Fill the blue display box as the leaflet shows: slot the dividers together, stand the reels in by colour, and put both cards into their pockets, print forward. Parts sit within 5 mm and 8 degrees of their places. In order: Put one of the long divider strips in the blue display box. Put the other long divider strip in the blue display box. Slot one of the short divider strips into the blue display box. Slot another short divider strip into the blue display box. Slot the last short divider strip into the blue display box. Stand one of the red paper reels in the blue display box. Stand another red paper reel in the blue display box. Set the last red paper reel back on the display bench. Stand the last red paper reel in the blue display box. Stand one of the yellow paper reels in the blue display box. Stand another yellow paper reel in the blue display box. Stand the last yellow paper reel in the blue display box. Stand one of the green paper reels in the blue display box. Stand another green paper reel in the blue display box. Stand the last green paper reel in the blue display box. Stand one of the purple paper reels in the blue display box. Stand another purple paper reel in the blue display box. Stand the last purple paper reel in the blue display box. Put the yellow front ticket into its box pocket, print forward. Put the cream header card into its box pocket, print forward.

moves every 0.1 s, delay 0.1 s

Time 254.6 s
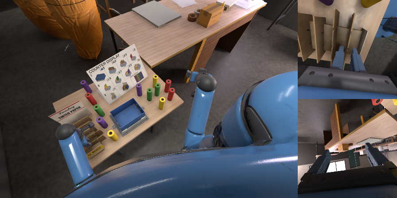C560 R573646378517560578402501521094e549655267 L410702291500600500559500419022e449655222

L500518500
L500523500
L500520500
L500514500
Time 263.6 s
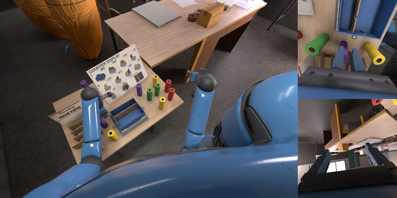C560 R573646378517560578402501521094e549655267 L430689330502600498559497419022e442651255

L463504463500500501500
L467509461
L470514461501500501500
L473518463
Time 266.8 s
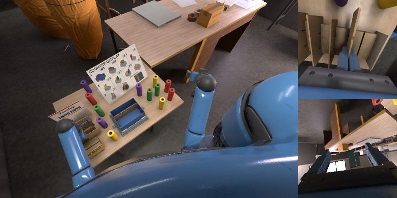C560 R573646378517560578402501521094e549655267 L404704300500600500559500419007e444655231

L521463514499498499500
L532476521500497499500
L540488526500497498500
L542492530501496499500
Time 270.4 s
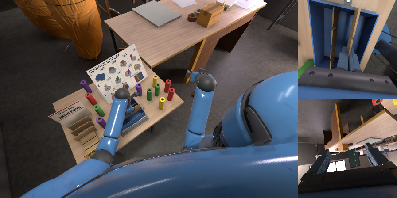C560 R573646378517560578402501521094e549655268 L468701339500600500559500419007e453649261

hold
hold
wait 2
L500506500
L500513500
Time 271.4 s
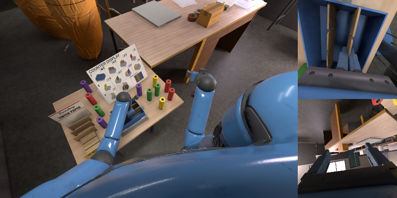C560 R573646378517560578402501521094e549655267 L468710338500600500559500419007e453649260

L500508500
hold
hold
L500500499500500500510
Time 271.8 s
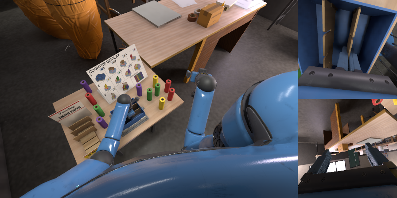C560 R573646378517560578402501521094e549655268 L468714339500600500559500419007e453649261

L500500500500500500507
hold
hold
hold
L500500500
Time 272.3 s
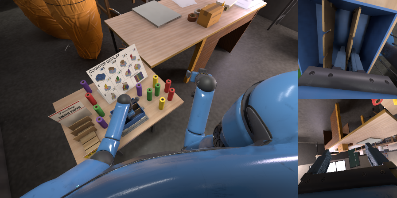C560 R573646378517560578402501521094e549655267 L468714339500600500559500419014e453649260

L500494500
L500483499
L500475499
L500473500
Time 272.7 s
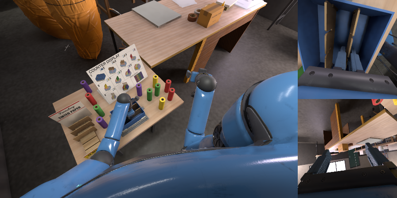C560 R573646378517560578402501521094e549655267 L468711338500600500559500419014e453649260

L500475500500500500508
L499479500
L490481497499500500500
L476480492
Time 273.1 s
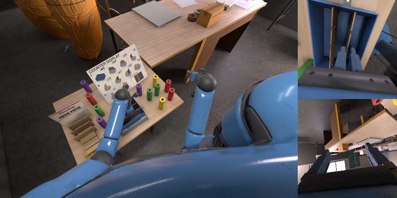C560 R573646378517560578402501521094e549655267 L468700338500600501559501419014e453649260

L464484488
L456491484
L453493483499500500500
L453491483
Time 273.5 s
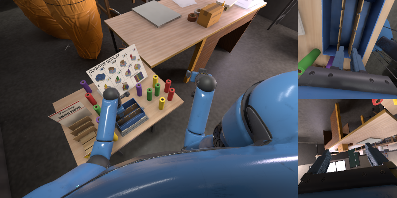C560 R573646378517560578402501521094e549655267 L453693334500600500559500419022e448651255

L454490484
L454491483
L453494482
L453499481
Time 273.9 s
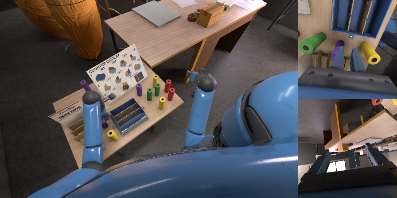C560 R573646378517560578402501521094e549655267 L433689326501600500559499419022e443652251

L454504480
L456509479
L459516479
L464523480
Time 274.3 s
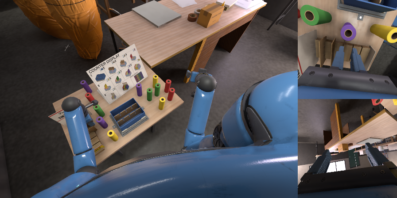C560 R573646378517560578402501521094e549655267 L412690318501600500559499419022e439653246

L474523486501500501500
L486520492
L495514497
hold
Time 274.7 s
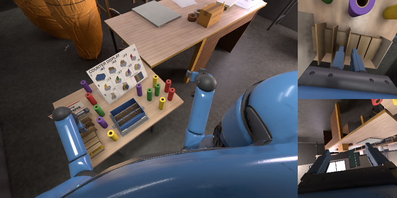C560 R573646378517560578402501521094e549655267 L400700311501600500559500419022e438654242

L501501500
hold
hold
L498506499
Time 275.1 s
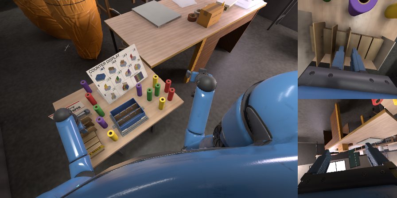C560 R573646378517560578402501521094e549655267 L400702311500600500559500419022e438654242

L497514498
L496521497
L496526497
L496523497
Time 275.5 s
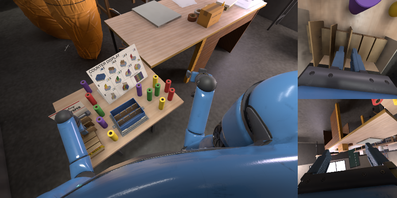C560 R573646378517560578402501521094e549655267 L399707310500600500559500419022e438654241

L497516497
L499508498
hold
L500500500
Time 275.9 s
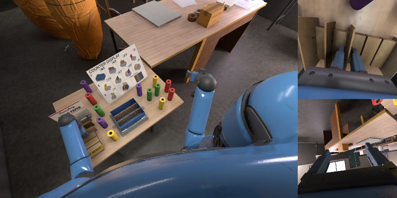C560 R573646378517560578402501521094e549655267 L398715309500600500559500419022e439654240

L500500500500500500478
hold
hold
hold
hold
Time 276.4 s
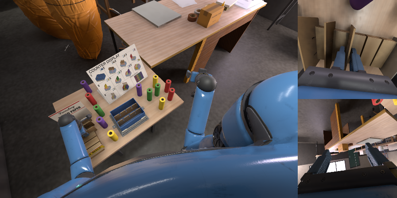C560 R573646378517560578402501521094e549655267 L398715309500600500559500419011e439654240

hold
L500498500
L500491500
L500481500
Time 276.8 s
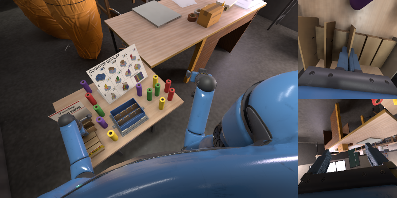C560 R573646378517560578402501521094e549655267 L398714309500600500559500419007e439654240

L500467500
L500455503500501501500
L500453513499504503500
L501456524498508505500
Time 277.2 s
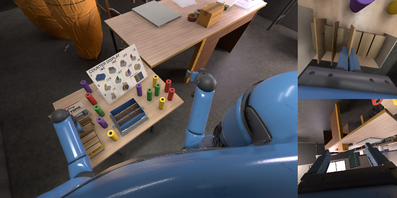C560 R573646378517560578402501521094e549655268 L398698311499600501558501418007e438654241

L506464535498512507500
L512474542499515507500
L522482540500517504500
L531488533500517501500
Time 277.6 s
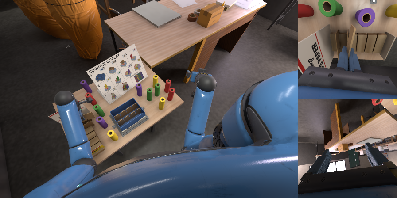C560 R573646378517560578402501521094e549655267 L402684326489599500540504409007e436651254

L538495524500518498500
L543500515500518495500
L545504509499517494500
L546507507497517495500
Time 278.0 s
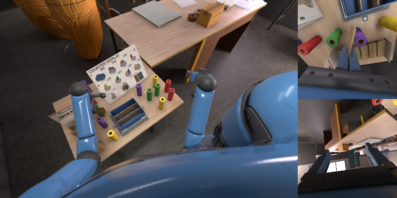C560 R573646378517560578402501521094e549655267 L419683336493600502514503401007e439649260

L545508506497518496500
L543508506497518497500
L541507507497518498500
L538504509498518499500
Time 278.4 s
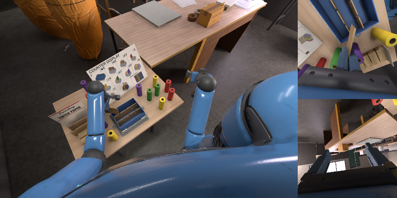C560 R573646378517560578402501521094e549655267 L439686339498600498486497401007e444648262

L536501511500518499500
L536499513501518499500
L537497515501519499500
L539496514501518498500
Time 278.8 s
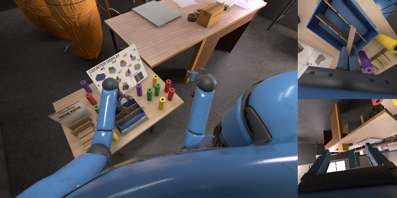C560 R573646378517560578402501521094e549655267 L456687344498600498459497409007e449646267

L541498513501517498500
L539503511501516499500
L527509507501511499500
L513513503501506499500
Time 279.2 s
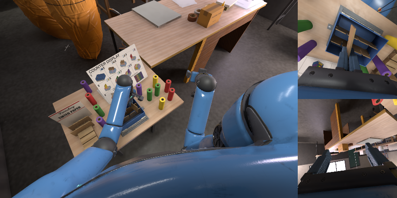C560 R573646378517560578402501521094e549655267 L473687349499600499437499422007e456643272

L504509500
L500503499
hold
hold
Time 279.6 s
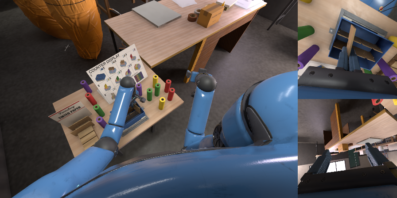C560 R573646378517560578402501521094e549655267 L475691350500600500435500424007e457642273

L500504500
L500509500500501500500
L500508500500505500500
L500504500500509500500
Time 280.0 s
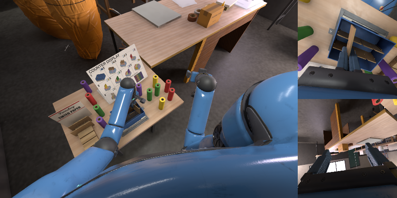C560 R573646378517560578402501521094e549655267 L475693350500600499433499425007e457643272

L499502500501512500500
L499502499501514500500
L500505499500510500500
L500509500500505500500
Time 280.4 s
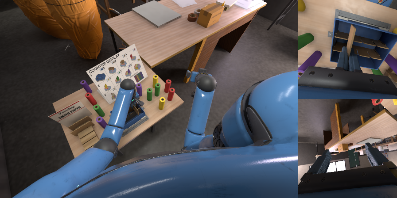C560 R573646378517560578402501521094e549655267 L475695349500600500421500439007e457643272

L500519500
L500527500
L500530500
L500529500
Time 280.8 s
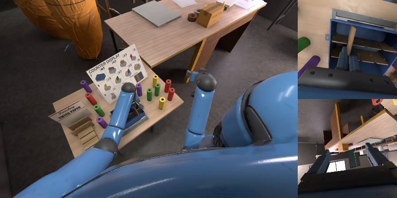C560 R573646378517560578402501521094e549655267 L475704349500600500419500441007e457643272

L500524500
L500517500
L500509500
hold
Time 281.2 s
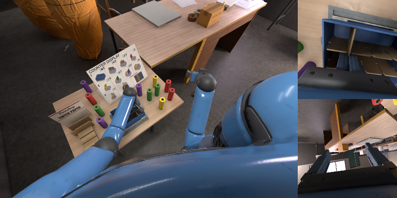C560 R573646378517560578402501521094e549655267 L475714350500600500419500441007e457643272

hold
L500500499500500500510
L500500499500500500507
hold
L500500500
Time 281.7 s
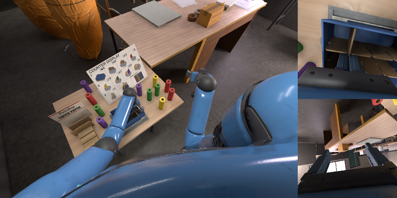C560 R573646378517560578402501521094e549655267 L475714349500600500419500441013e457643272

L500498500
L500488500
L500478500
L500473500
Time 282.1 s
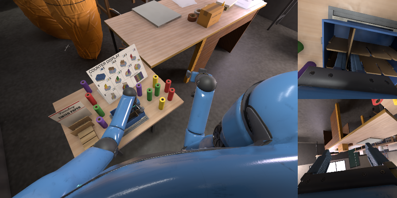C560 R573646378517560578402501521094e549655267 L475712349500600500419500441014e457643272

L500473500499500500508
L499477500499499500500
L495480500500497500500
L485481497500492500500
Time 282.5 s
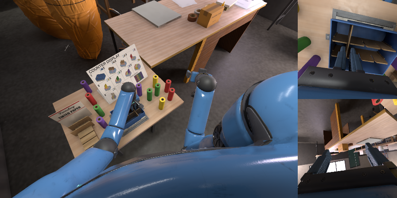C560 R573646378517560578402501521094e549655267 L475701350500600500420500440014e457643272

L474481494499486500500
L468487492499483500500
L466494491500482500500
L465497490499482500500
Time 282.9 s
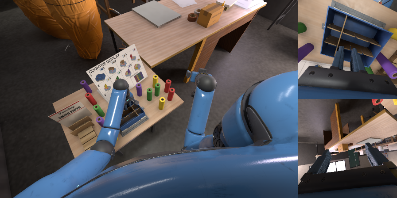C560 R573646378517560578402501521094e549655267 L465693347500600499432500426022e453645269

L464496490499482500500
L463493490499482500500
L462492489499482500500
L463492489499482501500
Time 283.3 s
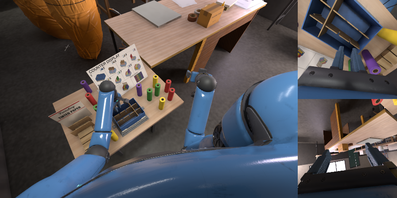C560 R573646378517560578402501521094e549655267 L448691343501600499456499410022e447647265

L464493487499482501500
L465494486499482500500
L466495486499482500500
L467497486499483501500
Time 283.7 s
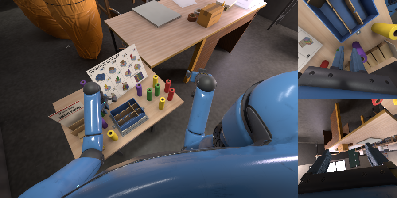C560 R573646378517560578402501521094e549655267 L432688338502600498482498402022e442648262

L467500485499483501500
L467505484500482500500
L467507484500482500500
L468509485500482501500
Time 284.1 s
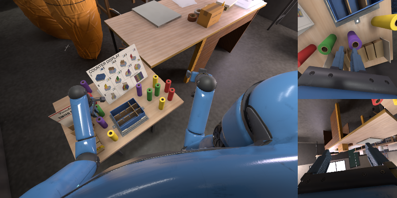C560 R573646378517560578402501521094e549655267 L417688331502600498510497401022e437650258

L470510486500482501500
L472510487501482501500
L474510488501482501500
L476513489501483502500
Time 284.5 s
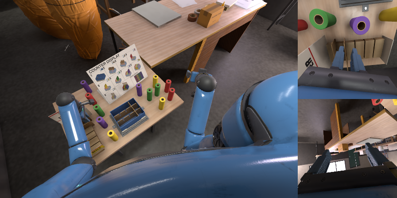C560 R573646378517560578402501521094e549655267 L404692325502600499537498407022e434650254

L479516489500484502500
L486517492500489501500
L492515496501494501500
L497509499
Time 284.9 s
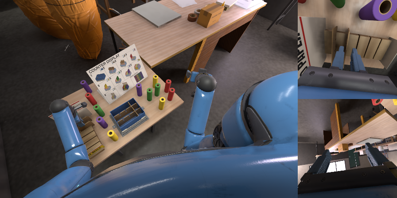C560 R573646378517560578402501521094e549655267 L394699320501600500558499418022e433651252

hold
hold
hold
hold
L499507499
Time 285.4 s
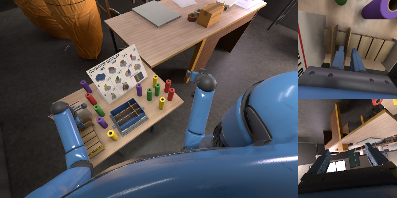C560 R573646378517560578402501521094e549655267 L394701320500600500559500419022e433651251

L498514499
L498521498
L498525498
L498523498
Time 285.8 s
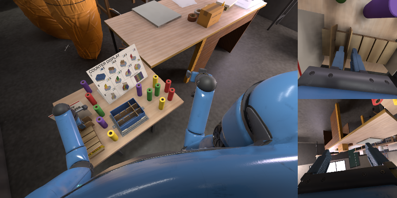C560 R573646378517560578402501521094e549655267 L393707320500600500559500419022e433651251

L498517499
L499508499
hold
hold
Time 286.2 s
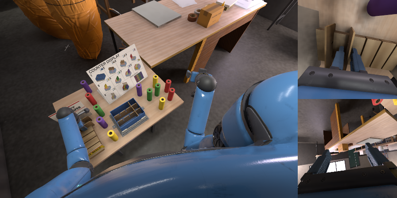C560 R573646378517560578402501521094e549655267 L392715319500600500559500419022e433651250

L501500500500500500478
hold
L500500500
hold
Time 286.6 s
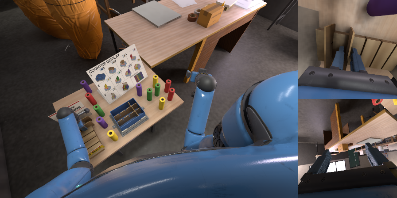C560 R573646378517560578402501521094e549655267 L392715319500600500559500419021e433651250

hold
hold
L500498500
L500490500
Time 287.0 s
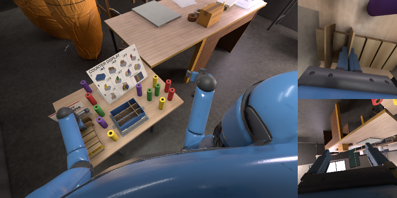C560 R573646378517560578402501521094e549655267 L392715319500600500559500419007e433651250

L500480500
L500465500
L502454502499501500500
L511457511500507500500
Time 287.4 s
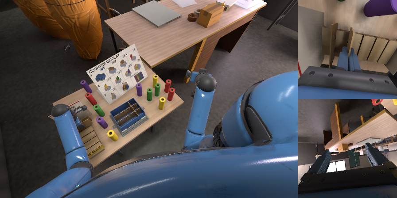C560 R573646378517560578402501521094e549655267 L392703319500600501559501419007e433651250

L521467521501513500500
L528481526501517499500
L533493526501519499500
L535496524501519499500
